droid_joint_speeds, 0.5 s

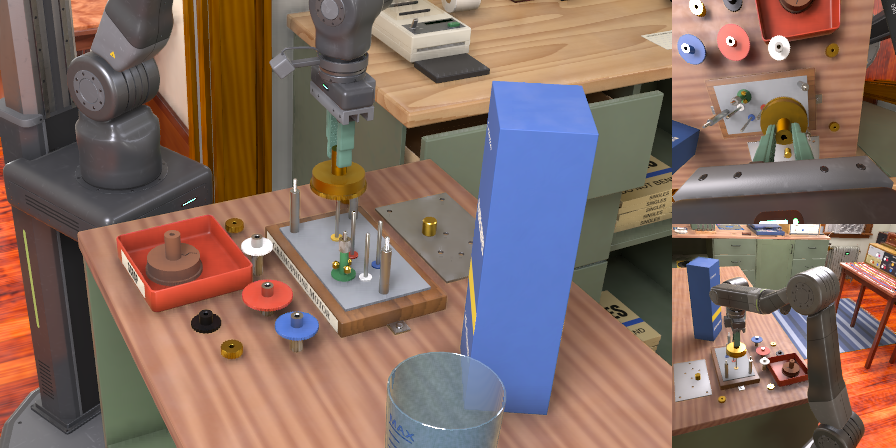R joints -5 30 73 0 77 -58, 575 -22 174, 0 0 -100, -89 45 0, 22. Torso joints 522. Base. Camera 1363 -1047 850, -52 68 -52, 78 63 3

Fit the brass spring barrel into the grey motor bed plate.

[0.00, 0.09, 0.16, 0.00, -0.25, 0.00, 1.00, 0.000, 0.000, 0.000, 0.000]
